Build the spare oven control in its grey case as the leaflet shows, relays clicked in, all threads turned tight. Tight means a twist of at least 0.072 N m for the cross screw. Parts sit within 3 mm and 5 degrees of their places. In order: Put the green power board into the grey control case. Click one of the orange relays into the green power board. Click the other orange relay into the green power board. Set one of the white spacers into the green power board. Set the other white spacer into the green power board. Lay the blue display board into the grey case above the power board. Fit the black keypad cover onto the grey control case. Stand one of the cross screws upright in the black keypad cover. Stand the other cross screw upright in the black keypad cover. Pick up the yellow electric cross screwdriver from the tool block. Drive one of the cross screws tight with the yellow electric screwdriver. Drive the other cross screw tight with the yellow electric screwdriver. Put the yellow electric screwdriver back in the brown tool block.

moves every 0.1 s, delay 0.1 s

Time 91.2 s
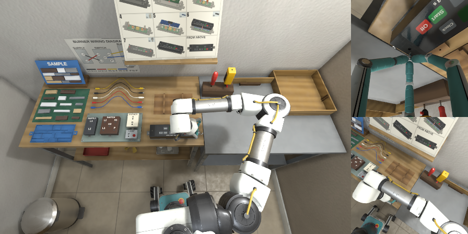C564 R527721341536586535472474592004t500491700i509506700m496503698e590645328

R493503493516500484500e438476517
R493503493516500485500e436478514
R494503493515500486500e434482509
R495504494514500487500e437485506
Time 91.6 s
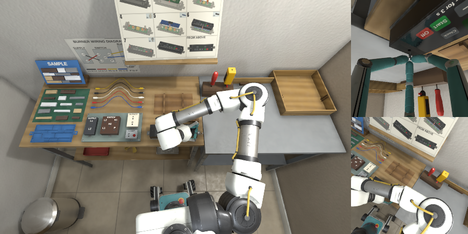C564 R527722341550571550467462586004t500491700i509506700m496503698e569637334

R496503495511500490500e450487503
R497503496506500494500e466491499
R498503496e481490499
R499503497e489491498
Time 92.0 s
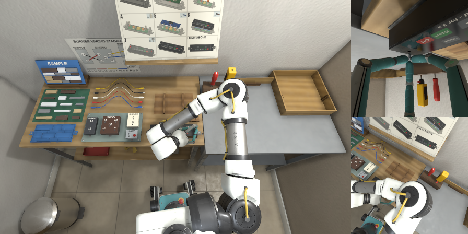C564 R527722340557559558462456582004t500491700i509506700m496503698e551632336

R499502498e495492498
Re498496499
hold
hold
